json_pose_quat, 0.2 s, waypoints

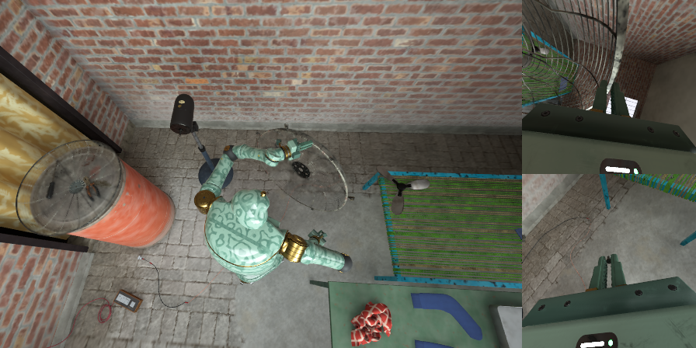R 310 -394 707, 68 -24 -70, -33 -94 1, 9. L 535 -101 1355, 77 -63 -10, 11 -2 99, 9. Base. Camera -96 -201 2359, 34 22 -91, 46 -89 -4
{"right": {"position": [0.310, -0.394, 0.707], "rotation": [0.068, 0.908, -0.152, 0.383], "gripper": 0.009}, "left": {"position": [0.535, -0.101, 1.355], "rotation": [0.615, 0.659, 0.337, 0.272], "gripper": 0.009}, "base": [0.000, 0.000, 0.000]}

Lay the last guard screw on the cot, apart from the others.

{"right": {"position": [0.309, -0.393, 0.708], "rotation": [0.068, 0.908, -0.152, 0.385], "gripper": 0.000}, "left": {"position": [0.535, -0.101, 1.357], "rotation": [0.617, 0.657, 0.335, 0.274], "gripper": 0.000}, "base": [0.018, -0.003, -0.025]}
